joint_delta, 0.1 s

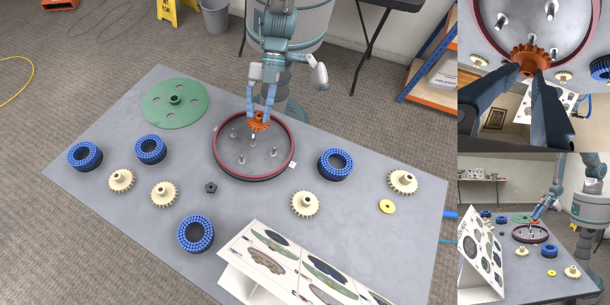R joints -20 48 129 2 -37 1, 550 186 136, 61 20 -77, -31 95 1, 26. Torso joints 292. Base. Camera 965 369 694, -41 -31 -86, -54 84 -5

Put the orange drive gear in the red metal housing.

R506505497510499492474 B500500500
